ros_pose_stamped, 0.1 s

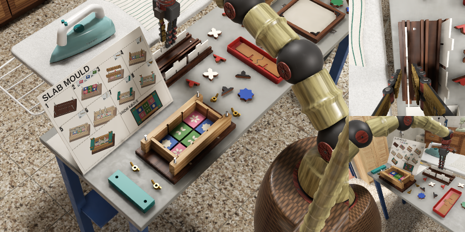R 822 -176 919, 0 0 -100, -100 -1 0, 24. Base. Camera -155 816 2207, 43 -45 -78, -73 -69 0
pose: {position: {x: 0.8223, y: -0.1760, z: 0.9185}, orientation: {x: -0.712, y: 0.702, z: 0.001, w: 0.002}}
gripper: {position: 0.0239}
base: {forward: 0.0000, left: 0.0000, turn_left: 0.000}

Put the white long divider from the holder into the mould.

pose: {position: {x: 0.8226, y: -0.1762, z: 0.8982}, orientation: {x: -0.712, y: 0.702, z: 0.000, w: 0.002}}
gripper: {position: 0.0245}
